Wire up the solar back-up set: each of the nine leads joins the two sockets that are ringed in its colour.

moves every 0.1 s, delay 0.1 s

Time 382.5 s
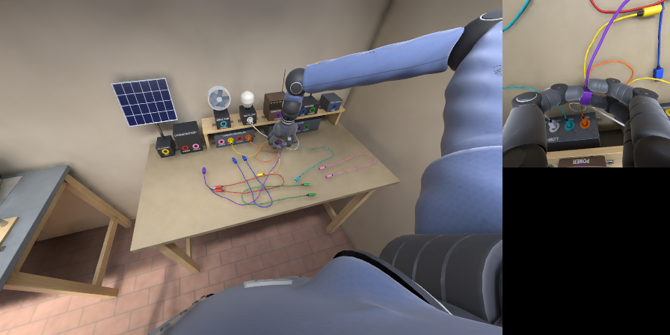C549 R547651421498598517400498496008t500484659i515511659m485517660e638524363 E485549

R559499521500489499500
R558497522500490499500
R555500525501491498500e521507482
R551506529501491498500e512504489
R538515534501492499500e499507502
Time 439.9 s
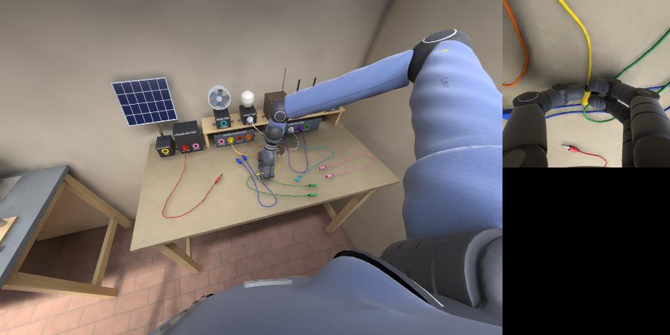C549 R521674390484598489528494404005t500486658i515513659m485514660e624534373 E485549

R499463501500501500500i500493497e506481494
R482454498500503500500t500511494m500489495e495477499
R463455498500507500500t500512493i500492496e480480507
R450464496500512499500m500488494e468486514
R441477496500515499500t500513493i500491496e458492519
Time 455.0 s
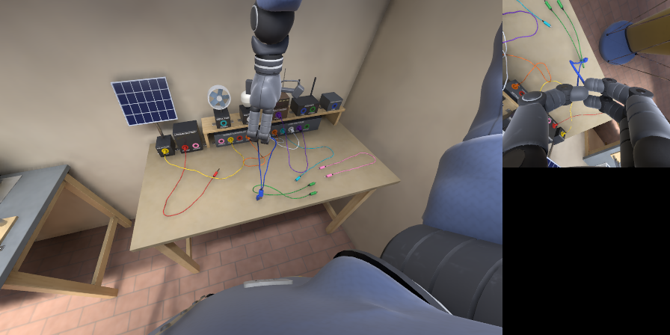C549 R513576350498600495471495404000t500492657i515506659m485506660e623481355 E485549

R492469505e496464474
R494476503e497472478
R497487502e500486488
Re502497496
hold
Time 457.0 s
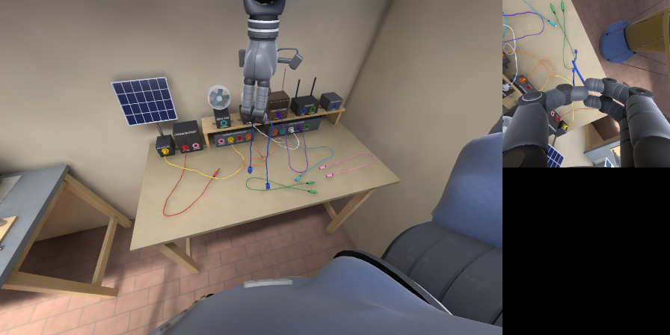C549 R510564353498600495471495404000t500492657i515506659m485506660e620464343 E485549

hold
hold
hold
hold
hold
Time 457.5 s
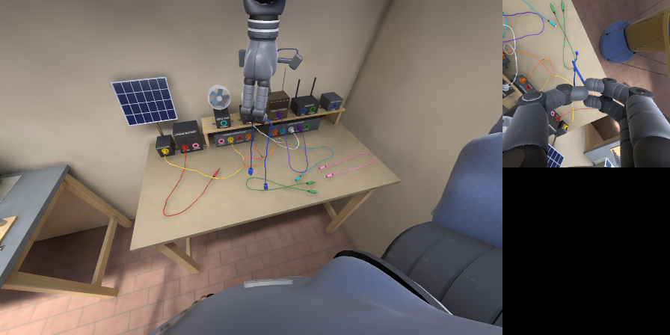C549 R510564353498600495471495404000t500492657i515506659m485506660e620464343 E485549

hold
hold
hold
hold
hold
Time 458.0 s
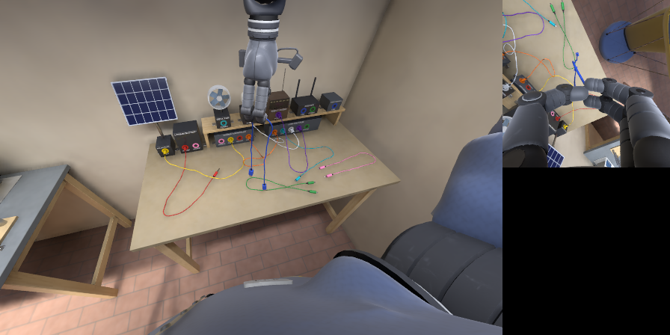C549 R510564353498600495471495404000t500492657i515506659m485506660e620464343 E485549

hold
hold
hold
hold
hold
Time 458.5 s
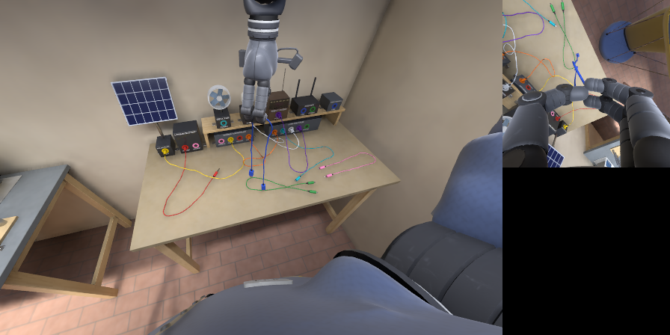C549 R510564353498600495471495404000t500492657i515506659m485506660e620464343 E485549

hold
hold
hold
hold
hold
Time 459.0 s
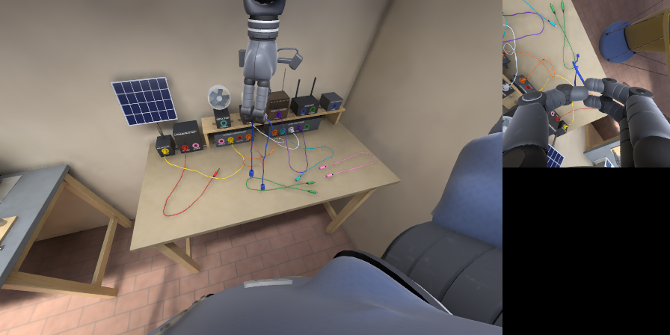C549 R510564353498600495471495404000t500492657i515506659m485506660e620464343 E485549

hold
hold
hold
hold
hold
R493499502500501500500e496494497
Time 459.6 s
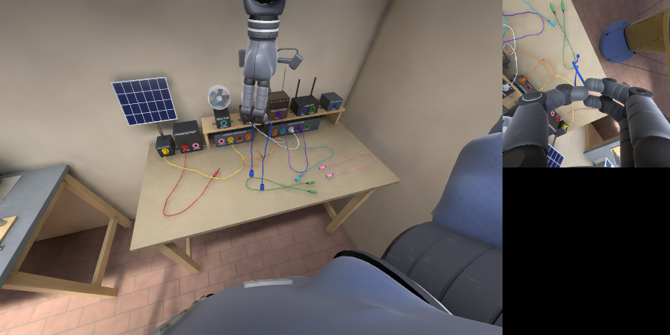C549 R510564353498600495471495404000t500492657i515506659m485506660e620464343 E485549

R486499506500503500500e488486495
R478499511500507500500e481489501
R472500516500511500500e477497510
R466501520500515500500e472501516
R464500521501518500500e470502517
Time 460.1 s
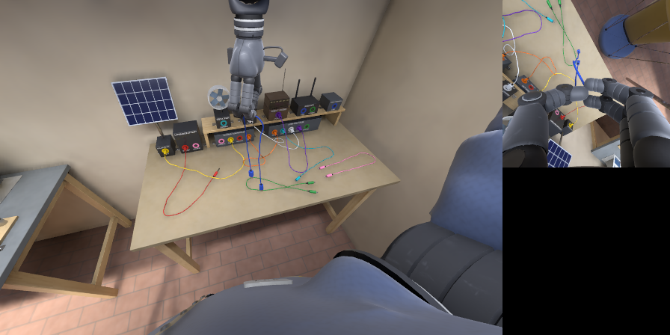C549 R501564358498600495462494408000t500492657i515506659m485506660e610459345 E485549

R462502520501521500500e468504518
R462506516501521501500e469506518
R465516505501520501500e472511519
R469525493501519501500e476515520
R473531486500517501500e478518521
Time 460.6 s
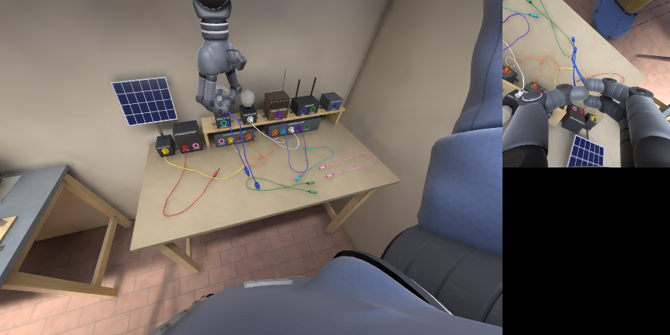C549 R482569368497600496431495428000t500492657i515506659m485506660e592460354 E485549

R475533483500514501500e478518520
R476534482500508500500
R475533481
R475532482501501501500
R476533482501500501500e473518515
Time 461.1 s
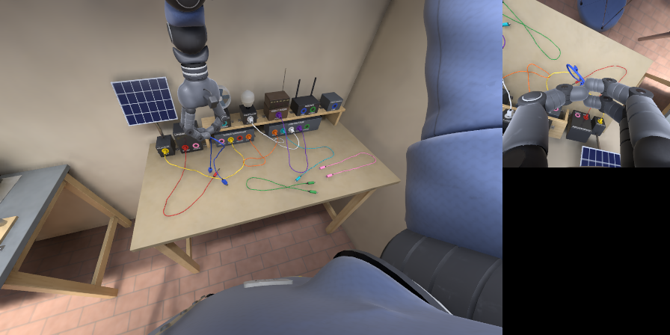C549 R469585361497600496417495444000t500492657i515506659m485506660e576469364 E485549

R476533482e471518514
R476533483e470519514
R476533483e469520513
R476533482e468522512
R476533482e467523511
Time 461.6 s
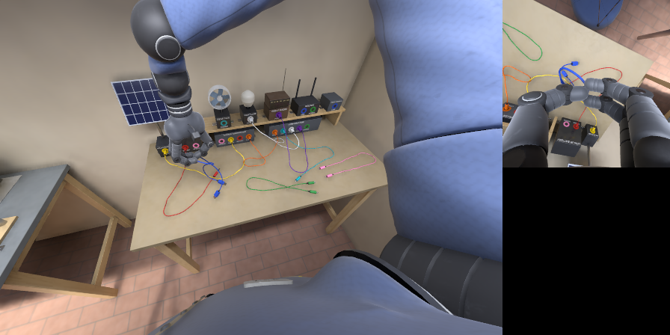C549 R455606351496600497417495444000t500492657i515506659m485506660e558478371 E485549

R475533482e466523510
R475533483e466524509
R476533483e467524507
R476533483e467525506
R476533482e466526505
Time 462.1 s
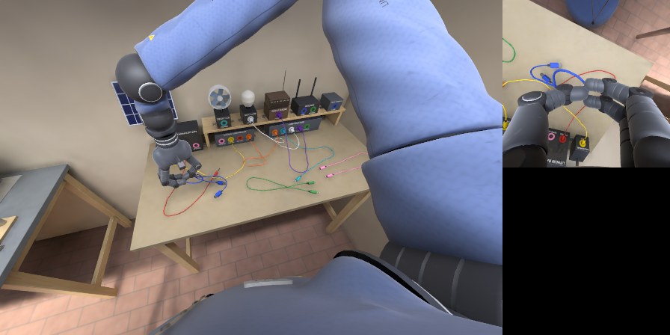C549 R443624342496600497417495444000t500492658i515506659m485506659e538489375 E485549

R476532482e466525503
R476533482
R476533483
R476533483
R476532483e467528497
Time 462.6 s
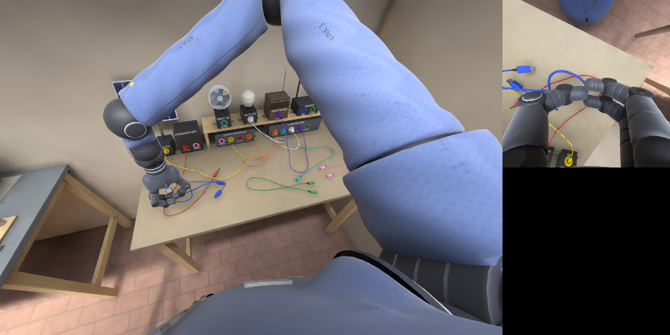C549 R430643333496600497417495444000t500492658i515506659m485506659e518504376 E485549

R476533482e468527496
R476533483e469528495
R477533484e471532495
R479531484e477538498
R481528486
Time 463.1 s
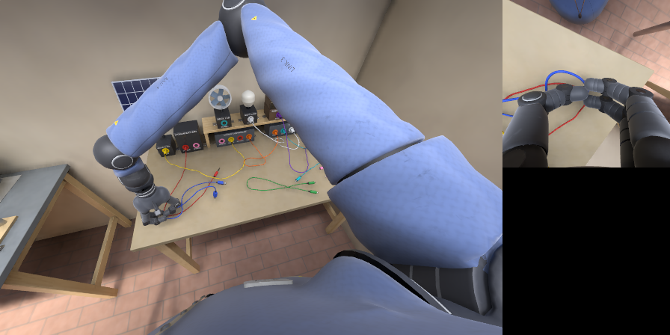C549 R418660325496600497417495444000t500492658i515506659m485506659e500519374 E485549

R485522489
R490515492
R496507495
R499501498
hold
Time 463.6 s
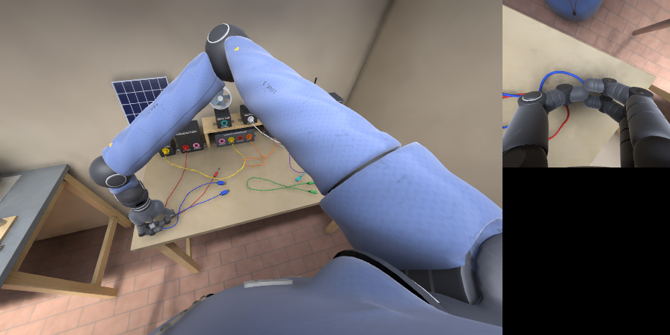C549 R410673320496600497417495444000t500492658i515506659m485506659e492531372 E485549

R500499499
hold
hold
R500499500
R501499500
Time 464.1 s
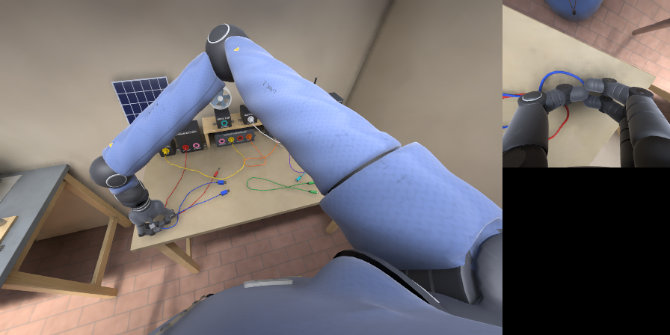C549 R410673320496600497417495444000t500492658i515506659m485506659e492531372 E485549

hold
hold
hold
Rt500502500i500499500m500499500
Rt500490506i500513506m500513506
Rt500472512i500530511m500530511
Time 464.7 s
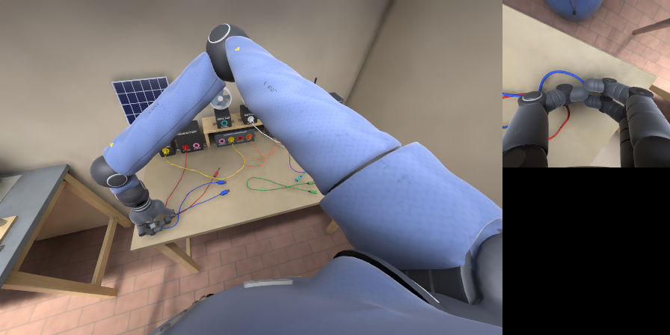C549 R410673320496600497417495444000t500492658i515506660m485506660e492531372 E485549

Rt500466511i500534511m500534511
hold
Rt500477504i500517503m500517503
Rt500482502i500511501m500511501
Rt500484501i500509500m500509500
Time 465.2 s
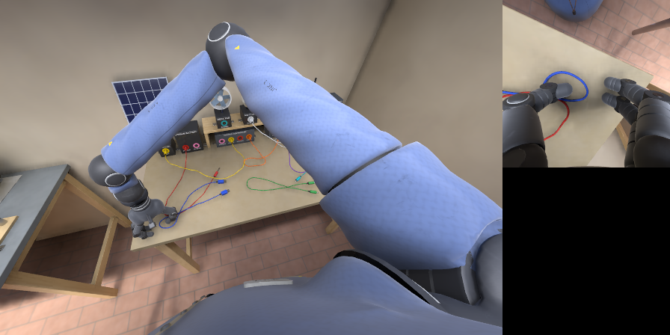C549 R410672320496600497417495444055t500464666i515541671m485541671e492530372 E485549

Rt500489500i500506500m500506500
Rt500492499m500503500
Rt500495500i500501501
Rt500497500i500500501m500500501
R501503500t500499501i500499501m500499501
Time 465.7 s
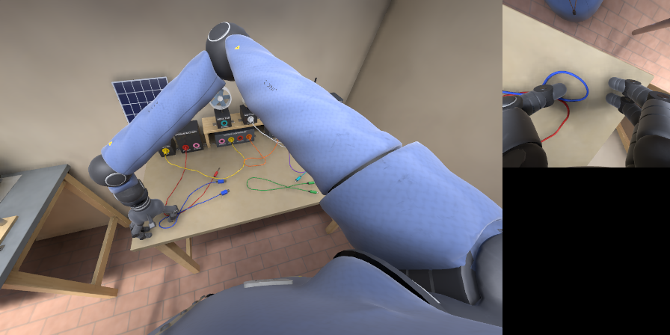C549 R410672320495600497417494444068t500456664i515546671m485547671e492530372 E485549

Rt500500502i500498501m500498501
Rt500500503i500497501m500497501
Rt500500503i500496500m500496500
R501503499t500500504i500495500m500495500
R500503499t500500504m500495500
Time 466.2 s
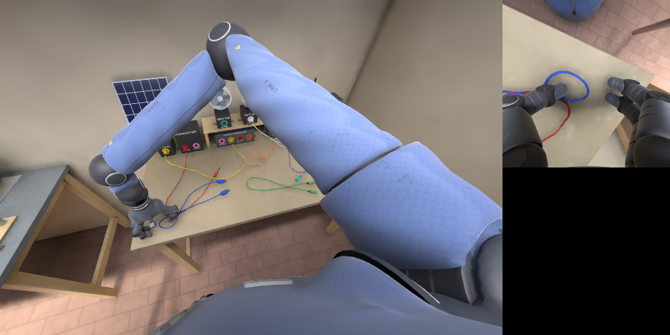C549 R410672320495600497417495444066t500457665i515545672m485545672e492530372 E485549

R500503499t500500504m500497500
R500503499t500499504m500499500
hold
R500503499
hold
